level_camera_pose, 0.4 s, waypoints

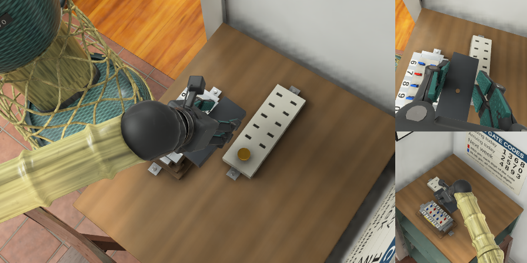R -47 741 305, 36 85 39, 75 -1 -66, 54. Camera 858, -11 93 36, 99 11 0
R488685326536585539575499434054

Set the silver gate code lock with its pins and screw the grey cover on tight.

R473688336532585542580499439043
